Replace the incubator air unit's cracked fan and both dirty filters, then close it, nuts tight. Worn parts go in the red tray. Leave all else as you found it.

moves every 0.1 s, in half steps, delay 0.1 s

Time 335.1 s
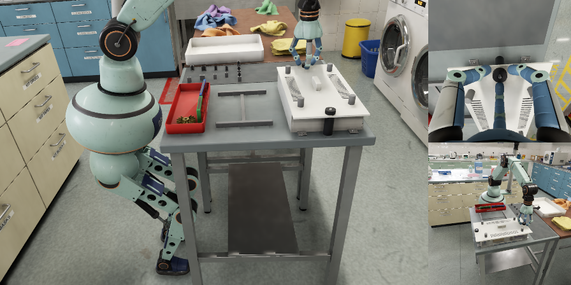C533 R574610542501600500596499473035t500474646i522513647m478513646e493517534

R500500500499384502500
R500500500500384500500
R500500500500384500500
R500500500500386500500
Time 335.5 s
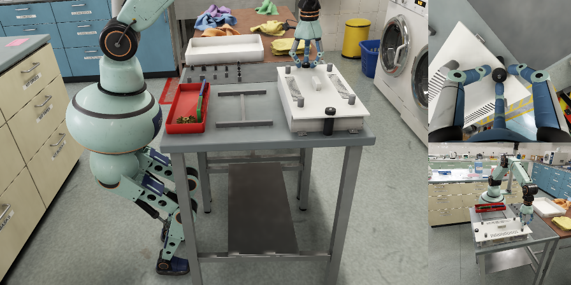C533 R574610542501600500587499549035t500474646i522513647m478513646e493517534

R500500500500386500500
R501500498500384500500t500504500i495498500m504498500
R500500500500382500500
R500500500500390500500t500504500i495497500m504498500
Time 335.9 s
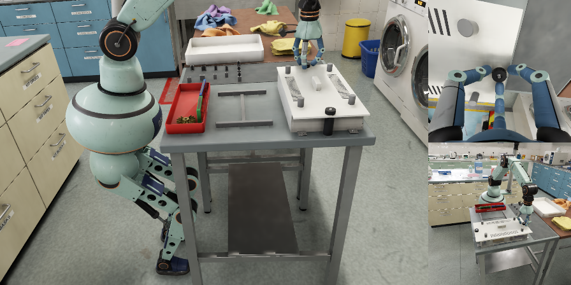C533 R574611542501600501518499598029t500477646i519511647m481511647e493517534

R500500500500432500500t500504500i495497500m504497500
R500500500500484500500t500504500i496497500m504497500
R500500500500546500500t500499500i495497500m504497500
R500500500500594500500t500502499i496498498m504498498
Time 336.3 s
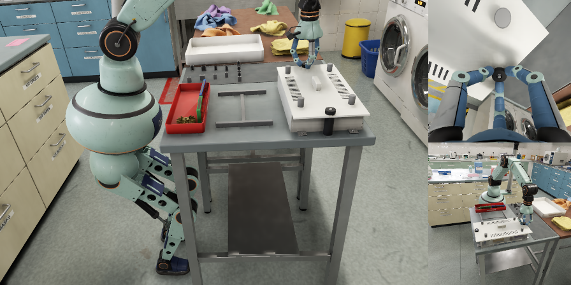C533 R574610542501600501514499599023t500479647i516508648m484510647e493517534

R500500500500616500500t500506497i491496495m508495495
R500502500500616500500t500510496i487494492m512492493
R500500500500616500500
R501500498500618500500
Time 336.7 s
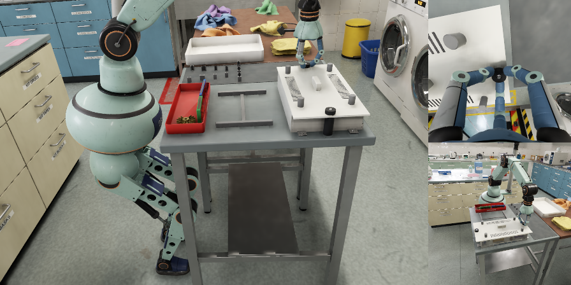C533 R574611542501600500579499561020t500481646i515507646m484510646e493517534

R501500498500620500500
R498498499500618500500
R498498499500618500500t500507497
R498500499500620500500
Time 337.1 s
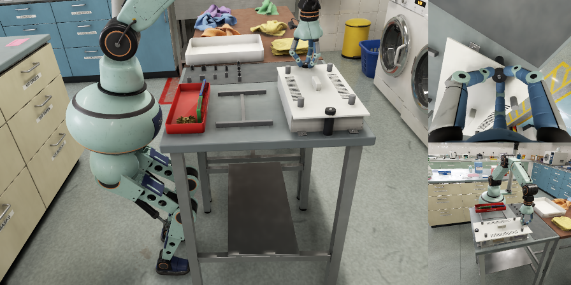C533 R575611542501600500594499465020t500482646i516507646m485511646e493517534

R498500499500618500500
R498498499502618501500i486496494
R498498499502618501500
R498500499500616500500
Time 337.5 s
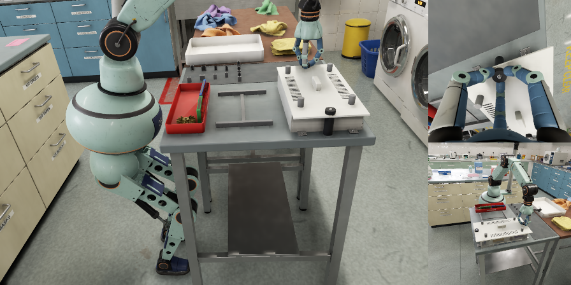C533 R575611542501600500531500405020t500482646i516508646m485511646e493517534

R497500501500616500500
R497498501500620500500
R497500501500620500500
R497500501500618500500
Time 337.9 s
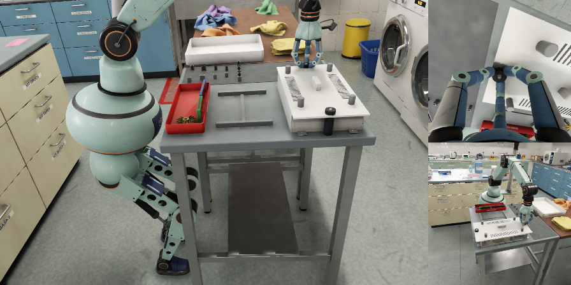C533 R575611542501600500454501411020t500482646i516508646m485511646e493517534

R497500501500618500500
R499500502500608500500
R499500502500568500500i486497494
R499500502500524500500
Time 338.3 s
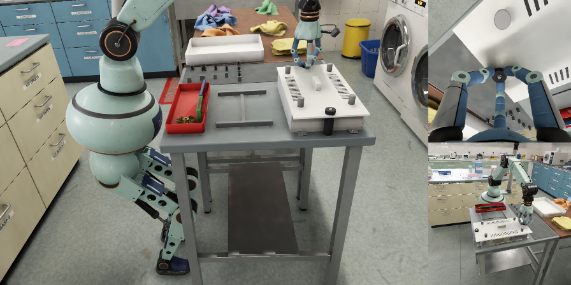C533 R574611542501600500406501466020t500481646i516507646m485511646e493517534

hold
hold
R499500502500498500500t500505498i489497496m508493496
R499500502500496500500t500502500i496499499m503498499
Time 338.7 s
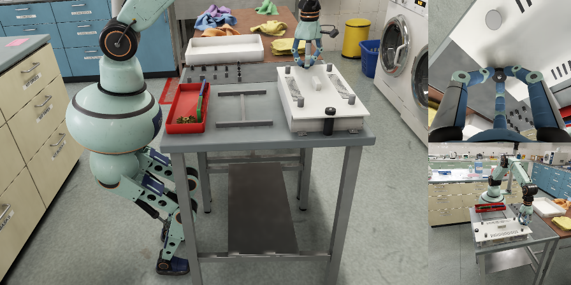C533 R574611542501600500406501466021t500481646i516508647m485511646e493517534

R499500502500494500500t500499500i501500500m499501500
R499500502500486500500t500497500i503502500m497502500
R499500502500448500500t500495500i504502500m496502500
R499500502500406500500t500502499i494499498m504496498
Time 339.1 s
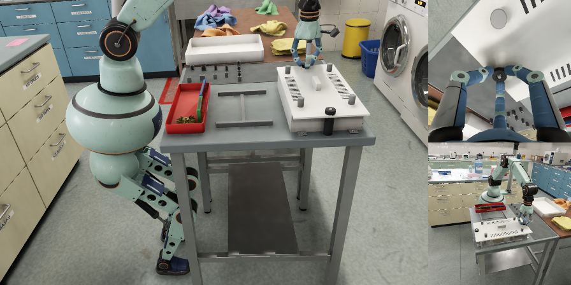C533 R574611542501600500420501441028t500477646i519509647m482512647e493517534

R500500500500386500500t500511497i485493494m513491494
R500500500500390500500t500518493i477488487m521486488
R502500501500432500500t500521490i472483481m526485483
Rt500521489i473482480m527485482
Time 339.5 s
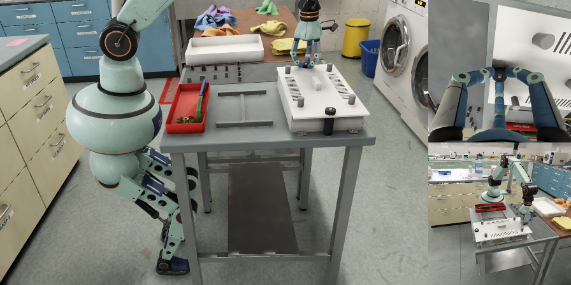C533 R574611542501600500469500405019t500482645i514511646m485509645e493517534

hold
R499500502500506500500i475481481
R499498502500534500500
R500498500500564500500i474481481
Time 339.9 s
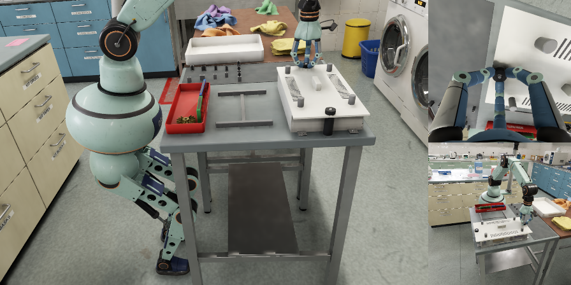C533 R574611542501600500454500411019t500482645i515510646m486509645e493517534

R502500501500578500500
R502500501500582500500
R502498501500582500500
R502498501500576500500
